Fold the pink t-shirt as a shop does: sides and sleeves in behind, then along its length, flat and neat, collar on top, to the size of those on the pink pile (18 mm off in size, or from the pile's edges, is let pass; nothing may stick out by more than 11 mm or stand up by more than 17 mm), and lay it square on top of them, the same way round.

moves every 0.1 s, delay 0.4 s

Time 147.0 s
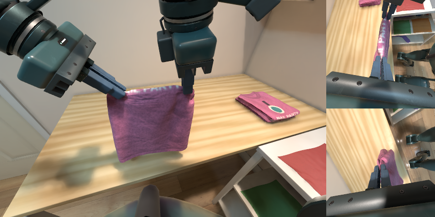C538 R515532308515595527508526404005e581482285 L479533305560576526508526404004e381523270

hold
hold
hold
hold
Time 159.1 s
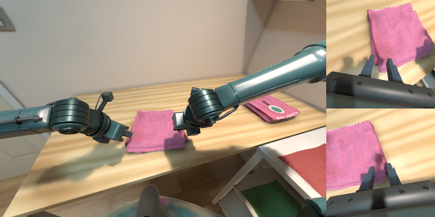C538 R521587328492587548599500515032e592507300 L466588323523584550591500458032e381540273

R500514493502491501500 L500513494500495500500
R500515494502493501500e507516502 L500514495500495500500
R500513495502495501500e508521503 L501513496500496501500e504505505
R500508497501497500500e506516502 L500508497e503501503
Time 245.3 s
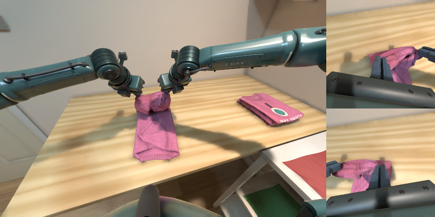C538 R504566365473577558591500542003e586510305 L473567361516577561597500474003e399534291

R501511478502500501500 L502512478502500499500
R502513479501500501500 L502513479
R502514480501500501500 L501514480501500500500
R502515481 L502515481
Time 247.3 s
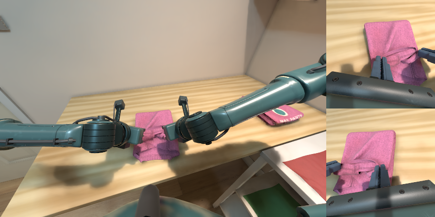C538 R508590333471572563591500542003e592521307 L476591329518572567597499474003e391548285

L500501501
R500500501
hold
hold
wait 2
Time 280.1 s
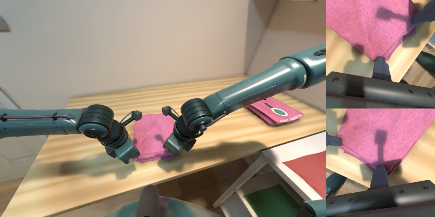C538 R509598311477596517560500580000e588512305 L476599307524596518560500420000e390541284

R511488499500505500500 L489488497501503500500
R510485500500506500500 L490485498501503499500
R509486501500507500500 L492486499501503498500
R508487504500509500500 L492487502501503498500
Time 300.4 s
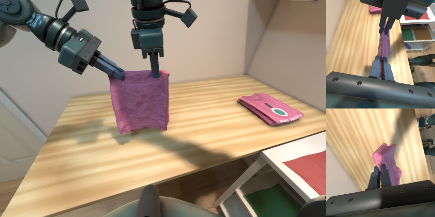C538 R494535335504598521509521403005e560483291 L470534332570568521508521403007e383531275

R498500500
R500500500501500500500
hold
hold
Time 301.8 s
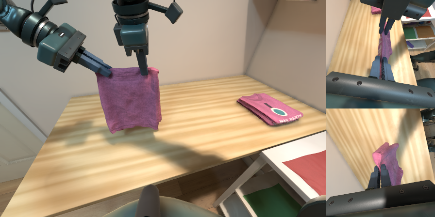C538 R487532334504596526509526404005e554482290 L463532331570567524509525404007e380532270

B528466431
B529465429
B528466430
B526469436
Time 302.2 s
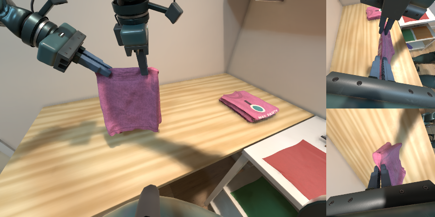C538 R487532334504596526509526404005e554482290 L463532331570567524508525404007e380532271

B522474446
B517481459
B511488474
B504495489
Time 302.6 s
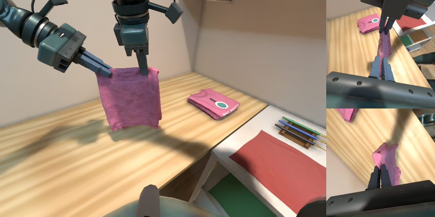C538 R487533334503596526509526404005e551482289 L463532331570568523508525404007e377532265

hold
hold
hold
hold
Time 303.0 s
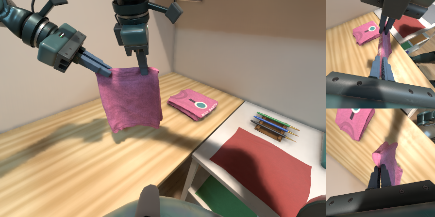C538 R487533334503596526509526404005e554482290 L463532331570568524508525404007e379532270

hold
hold
hold
hold
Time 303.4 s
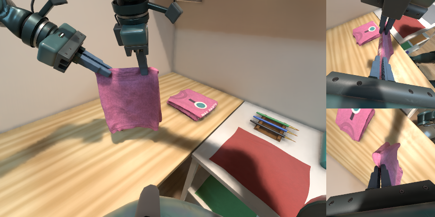C538 R487533334503596526509526404005e554482290 L463532331570567524509525404007e380532270

hold
hold
hold
hold
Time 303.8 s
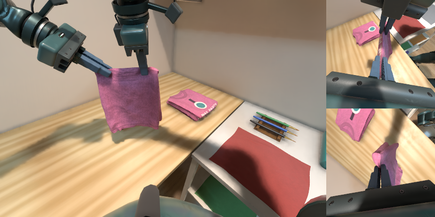C538 R487533334503596526509526404005e554482290 L463532331570567524509525404007e380532270

hold
hold
hold
hold
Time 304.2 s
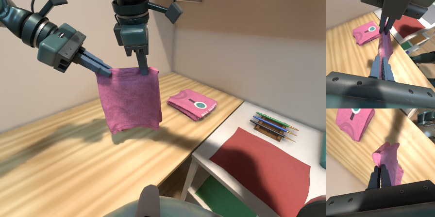C538 R487533334503596526509526404005e554482290 L463532331570567524509525404007e380532270

hold
hold
hold
hold
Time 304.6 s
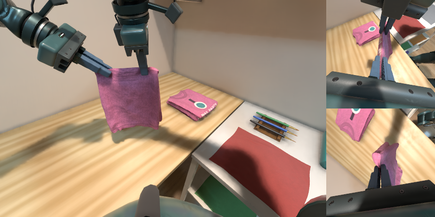C538 R487533334503596526509526404005e554482290 L463532331570567524509525404007e380532270

hold
hold
hold
hold
hold
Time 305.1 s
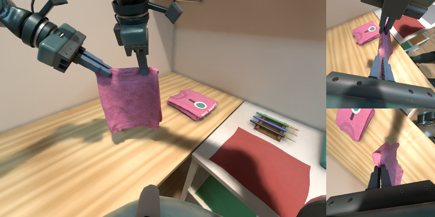C538 R487533334503596526509526404005e554482290 L463532331570567524509525404007e380532270

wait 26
R505499503501499500500 L504499502501499500500
R509499506502498500500 L509499505502498500500
R514499509503498501500 L513499507502498500500
R515499510503497501500 L514498509502497500500
R517498512504496501500 L516498511503496500500
R518498514504496501500 L518498512503496501500
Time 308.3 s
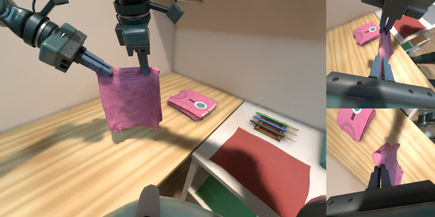C538 R488532335503596527510527404005e555482290 L464532332570567525510526404007e380532271

R520497517505495501500 L521498513503495501500
R522498519505495501500 L522497514504494500500
R522498520506495501500 L522497515504494500500
R521498521506494501500 L522498515504495500500e514490512
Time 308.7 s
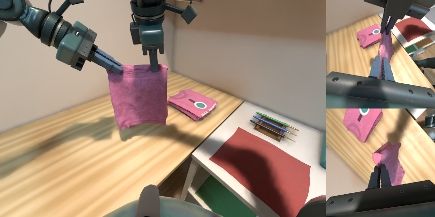C538 R495532340500595532514532406005e562482290 L470531336568566531514530406007e383531275

R521497522506494501500 L522498516505494500500
R520498522506494501500 L522498516505494501500
R519498522507494501500e517505499 L521498516505494501500
R518499522507494501500e516505499 L520499516504494500500
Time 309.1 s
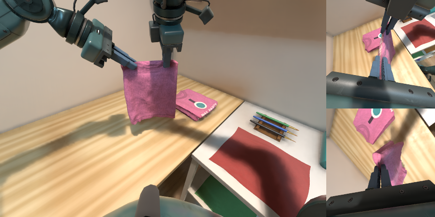C538 R504531348496592540521540411005e571484291 L480530343565565540521535409007e388528281

R517499521506494501500 L519499515504494500500
R516500521506494501500 L519499515505494500500
R515500522507494502500 L518500515505494501500
R513499523507494503500 L517500516505494502500
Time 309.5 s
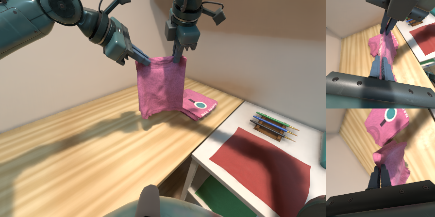C538 R512530358490588547528548417005e579487291 L489529350560562550529541413007e395524286

R512500524507493504500 L516500517505493502500
R511500525508493504500 L515500518505493502500
R510500525508494504500 L513500520505493503500
R508500526507494504500 L512501521505493503500
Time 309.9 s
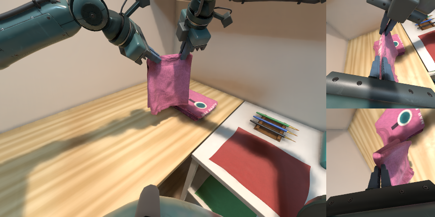C538 R518530366485583553533555423005e586490292 L496529356556560558535546418007e403521291

R507501528507494504500 L511501522505493502500
R506501529508493504500 L511501523505493502500e522494507
R505500529508493504500 L510500524505493503500e523494506
R505500528507494504500 L508500524505493503500e523496506
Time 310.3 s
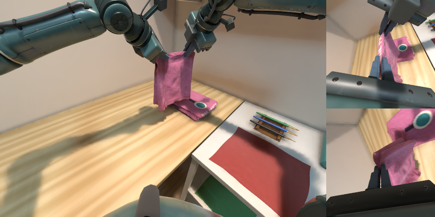C538 R523530378473575560537566434005e592496294 L503529365546557568542554427007e412518295

R503500529507494503500 L506502524505493502500e522499506
R502500529508494503500 L505501524505494502500
R501501529508493504500 L505501525505494502500
R500501528508494504500 L504501525505494502500
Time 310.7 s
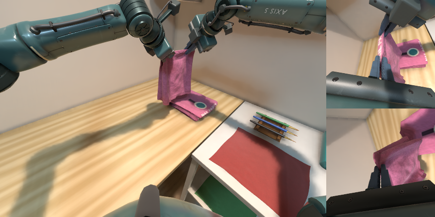C538 R526530391463566565538575446005e594503298 L508529375537553576547561436007e421516298

R499501528507497504500 L502502525504495503500
R498500528507499504500 L500501525504498503500
R498500528507501505500 L499501525504500503500
R497501527506502504500 L497502526504500502500
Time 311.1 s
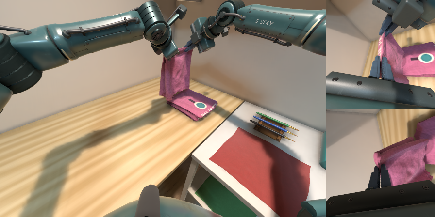C538 R527530403453557567539582457005e592511303 L510530386528548583550566445007e431516301

R496502524505502504500 L496502525504500502500
R495501522505501504500 L495501523504500502500
R496501520505501503500 L496501520503500502500
R496501518504501502500 L496501518502500502500
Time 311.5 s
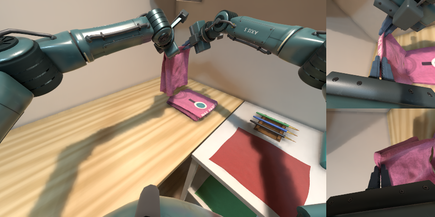C538 R526530415449547572534588466005e586518308 L510531397523545586549572450007e439518302

R496501515503501502500 L496501515502500501500
R497500512503501502500 L496501512502500501500
R499500507 L498500507
hold
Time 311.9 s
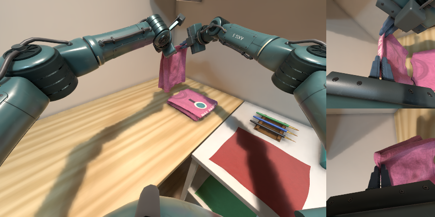C538 R524531424448540576529591471005e577523312 L508531406522542588546575453006e445521303

hold
hold
L500500500
hold
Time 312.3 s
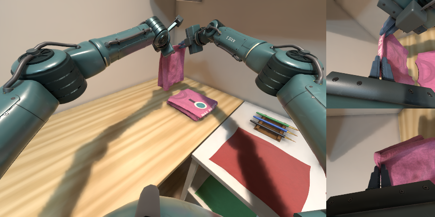C538 R523532429448537577526593474005e570526315 L506532411521541589545576454006e449523304

R499499499
L500500499
hold
hold
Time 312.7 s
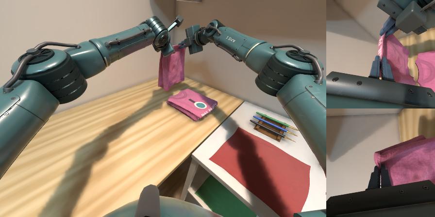C538 R523532428448537577527593474005e570526315 L506532411521541589545577454006e449523304

hold
L500499500
hold
hold
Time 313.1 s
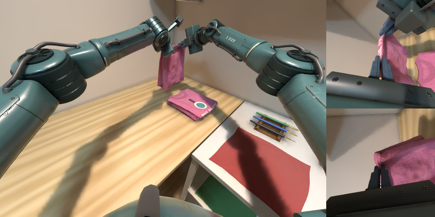C538 R523531428448537577527593474005e570526315 L506532410521541589545577454006e449523304

hold
hold
hold
hold
hold
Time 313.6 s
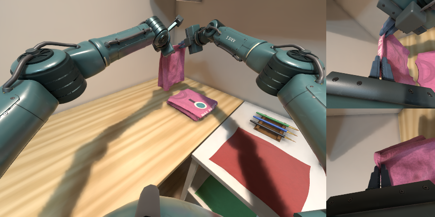C538 R523531428448537577527593474005e570526315 L506531410521541589545577454006e449523304

hold
hold
hold
R500504500 L500504500
R500508500 L500508500e498499500
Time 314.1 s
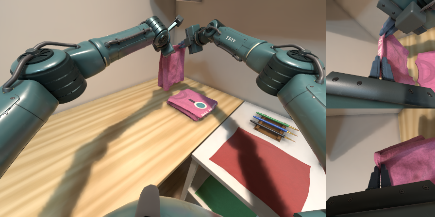C538 R523531428448537577527593474005e570526315 L506531410521541589545577454006e449523304

R500512500 L499512501e497503501
R500514500 L499512501e495506500
R500516500 L499516500e495506501
R500518500 L500517500
R501519499 L500519500
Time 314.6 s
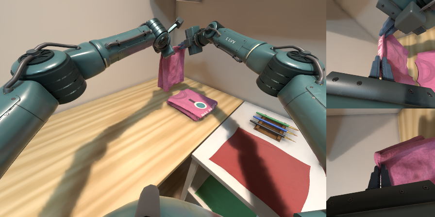C538 R523533428448537577527593474005e571527315 L507533410522541589545577454006e449523304

R503519498 L502519498
R504519496 L504519496
R506518493499500501500 L506518493
R508516491498499500500e516499496 L508516491
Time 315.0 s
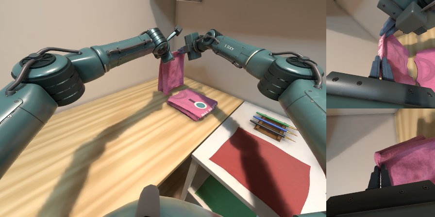C538 R523540428448537577526593473005e573530315 L506539411521540589545577454006e447526304

R509514490498498499500e516499495 L509513490499499499500
R511511489497498498500e516499494 L511512489498499499500
R513511488496498498500e517500493 L513511488497499499500
R513510487496498498500e517500493 L513510487497499499500
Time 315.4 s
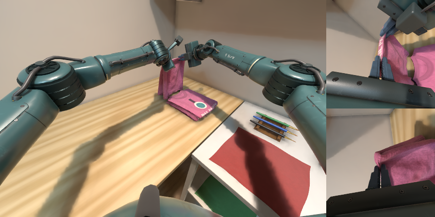C538 R525548427448537577526593473005e579533314 L508548409521540589545577454006e445529305

R513511486496498498500 L513510486497499499500
R512511487497498498500 L513511487
R512511488497498498500 L512511487498499499500
R512512488497499498500 L511512488
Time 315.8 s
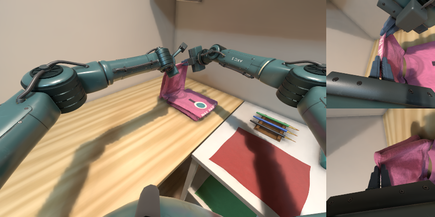C538 R529553422447541574529591470005e586532311 L512553404521542588547575453006e446531305

R512512488497499499500 L511512488498500499500
R511512488498499499500 L512512488
R510512489498499498500 L511511489498500499500
R509510490498499498500 L509510490e504501500
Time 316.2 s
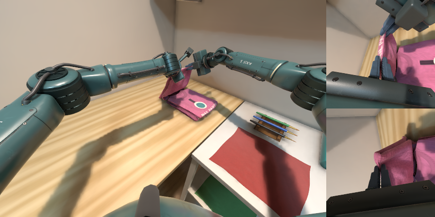C538 R535558417447547571533588466005e593533308 L518558399520545587548573451006e447532305

R508508491498499499500 L508508491499499499500e505500500
R507507493 L507506493
R506506495499499499500 L505506495
R503504497
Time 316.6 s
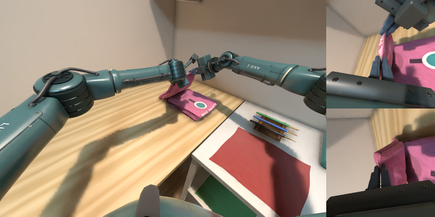C538 R539563412447550568535586464005e599533305 L523563394521547586549571449006e449534305

R500501499499500500500 L501501499
hold
hold
hold
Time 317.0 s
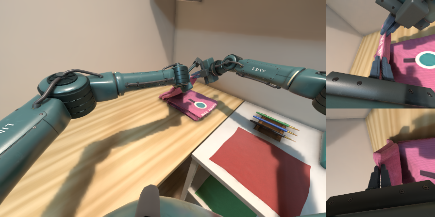C538 R543566409447552567537585463005e602534303 L526566391520547586551570449006e450535305

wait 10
R502502498 L502502498499500500500
R504504496 L504504496
R506506495499500499500 L505506494499500499500
R507507494 L506508493499500499500
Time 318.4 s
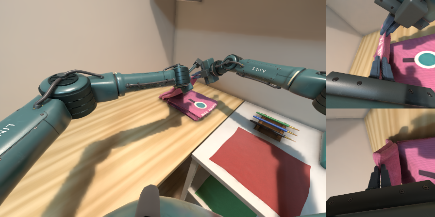C538 R543566408447553566537585462005e602534303 L526566391521547586551570449006e451535305

R507508492499499499500 L508509492498500499500
R509510491499499499500 L510510491
R510510491498499499500 L509510491498499499500
R509511490498500499500 L509511490498499499500
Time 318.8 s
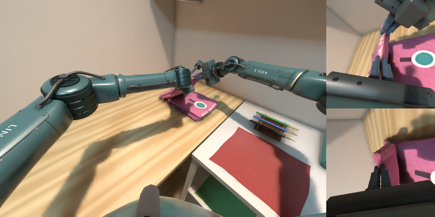C538 R544568407447554566537584461005e603534302 L527567389521548585551569448006e451535305

R509511490498500499500 L510511490498499499500
R510510490499500498500 L510511490498500499500
R510511490499499498500 L509510490498500499500
R510510490498499499500 L509510489498500499500
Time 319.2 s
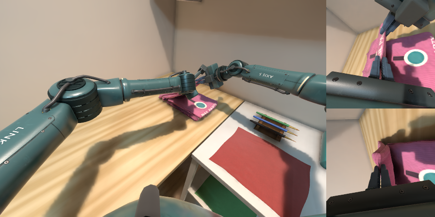C538 R548572403447556564539583460005e607536300 L531572385521550584552567447006e453537305

R510511490498499499500 L510510489498499499500
R510511490498499498500 L511511490498499499500
R510511490498500498500 L510511490498500498500
R510511489497500499500 L510511490498500498500e507503499
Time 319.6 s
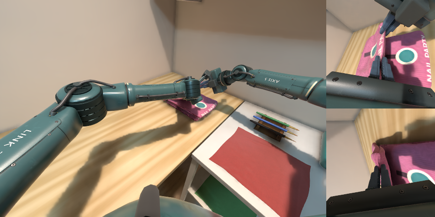C538 R552577399448558563541581459005e611537296 L536577381521552582553564445006e456540305

R510510489497500499500 L510510489497500499500
R510509489498499498500 L511509489497500499500
R511508489498499498500 L510508489498499498500
R511508489e507499492 L510507489498499498500
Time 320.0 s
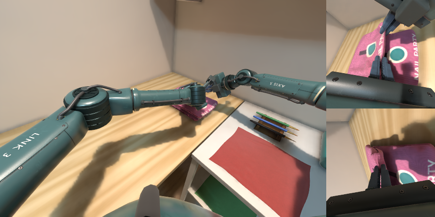C538 R557582395449561561543579457005e614538293 L540581377522554581555562444006e459543304

R511506489 L510505489497500498500
R510505489 L510504489497500498500
R510505490 L510505489498500498500
R508503491 L509503491498500498500
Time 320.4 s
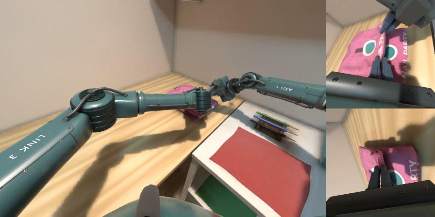C538 R561585390450564558545577455005e617539290 L545585372523556579557558442006e462544304

R507502493 L507502493498500498500
R505501495 L505501495
R503501497 L503501497499500499500
hold
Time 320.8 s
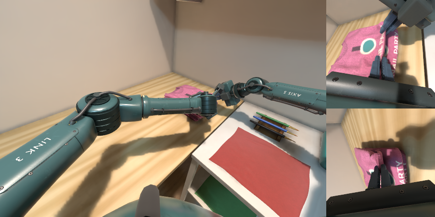C538 R566588385450564558545577455005e621540285 L549588368524558577558555440006e464546303

hold
hold
hold
hold
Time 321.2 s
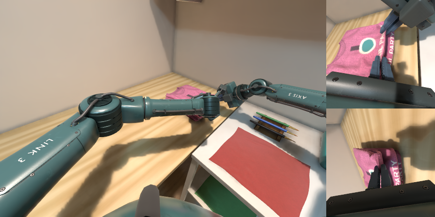C538 R567588384450564559545577455005e622540283 L551588366525559577560553439007e466546303

R502500498499500499500 L502500498
R503500497498500498500 L503500497499500499500
R504501496497500498500 L503500496498500498500
R503501497498500498500 L503500497
R503501498 L502500498499500499500
R501501499499500499500
hold
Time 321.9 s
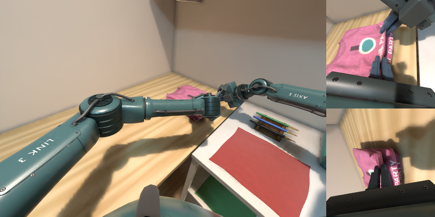C538 R568588383450565558546576454005e623539283 L551588365525559576560552439007e466546302

hold
hold
hold
hold
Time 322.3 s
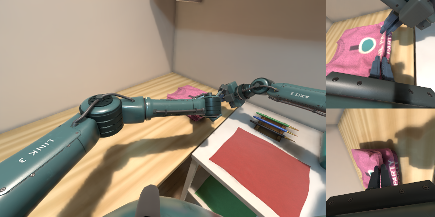C538 R569589382452567557547574452005e623539282 L552588364527560575561550438006e466547302

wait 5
R501500500500500500510 L500500500500500499500
R501499500499500499508 L500499500500500499506
R500498500 L501499499499500499500
R500498499498500499507 L501499499499500499509
R500499499498500498500 L501499499499500499500
R501499499498500498510 L501499499498500498500
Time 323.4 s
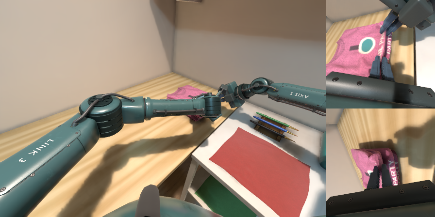C538 R569589382452567556547574452012e623539282 L552588364527560575561550438006e466547302

R501499498497500497500 L502499498497500497500
R503500497495500495500 L503499497495500495504
R505500496493500493500 L505499495494500494500
R507501494492500493503 L506499494493500493500
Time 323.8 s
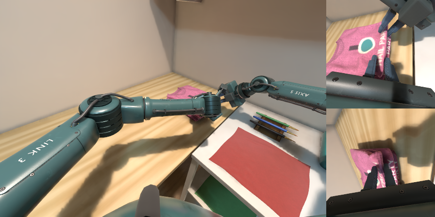C538 R569588382453570555549572450021e622538283 L552588364528561575562548438021e466547303

R507501493492500493500 L506499493493500493500
R508500492493500492500 L506499493493500493500
R508499492493500493500 L507499493492500493500
R509500491493500493500 L508499492492500492503
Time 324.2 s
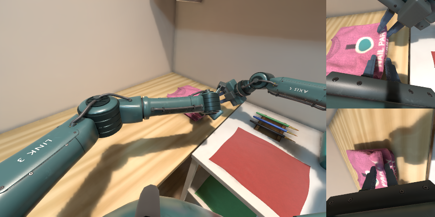C538 R570588380458576550554564446023e621536284 L554587363532563570565540435025e465548303

R508500492493500493500 L508499492492500492500
R507498493493500494500 L507496494492500492500
R505491495494500494500e495490504 L505489495493500493500
R504484496495500495500e495487504 L503483497495500495500e497492502
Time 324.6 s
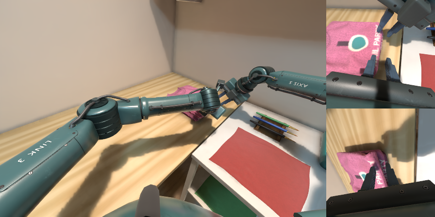C538 R574588377467585541560552439026e620534286 L557587360539567563568525431025e464549303

R502478498496500496500 L501479498497501497500
R501476499 L499479499497500498497
R498476500499500499500 L495482497498500500500
R497476501500501500497 L490484495499500501496
